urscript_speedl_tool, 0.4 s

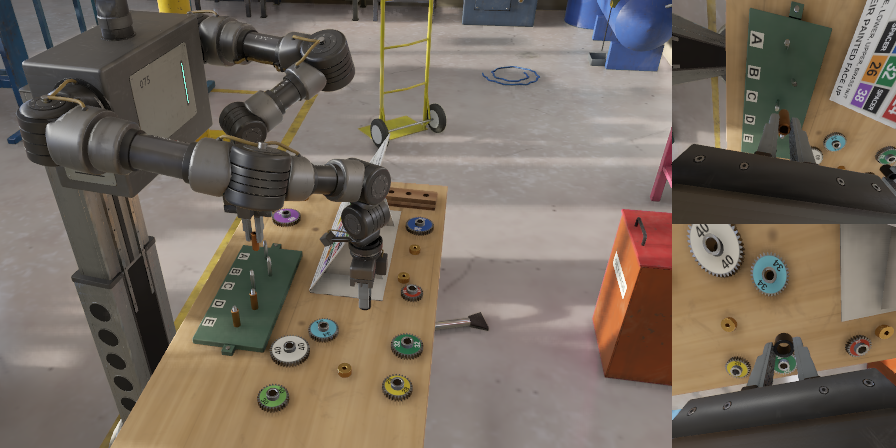R 41 874 996, 0 100 0, 19 0 98, 26. L -210 823 1162, 0 100 1, 97 0 -23, 16. Base. Camera 988, -1 56 83, 100 2 0

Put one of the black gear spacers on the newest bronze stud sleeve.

speedl(in_tool([0.000, -0.001, 0.000, 0.00, 0.00, 0.00]), a=5) # right
rq_move(254) # right
speedl(in_tool([-0.042, -0.017, 0.044, 0.00, 0.00, 0.00]), a=5) # left
rq_move(254) # left
set_base([0.000, 0.000, 0.000])
